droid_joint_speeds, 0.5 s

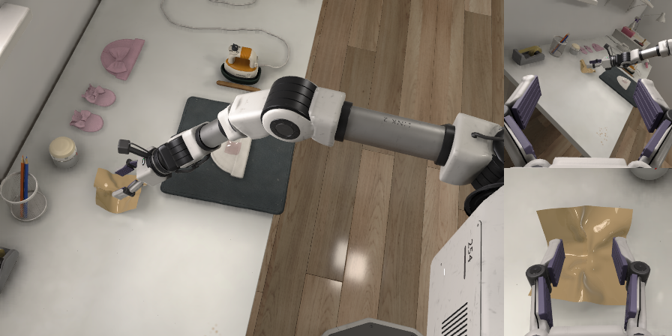R joints 92 5 56 123 -17 42, 811 -254 50, 71 18 -68, 25 -97 0, 52. L joints 133 48 93 65 -65 62, 614 357 360, 53 -85 -7, -75 -50 43, 96. Torso joints 692. Camera 441 356 1229, 5 -53 -85, -97 -22 7

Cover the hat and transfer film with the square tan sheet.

[-0.21, -0.01, -0.31, -0.37, 0.01, 0.38, 0.46, 0.00, 0.00, 0.00, 0.00, 0.00, 0.00, 0.00, 0.000]
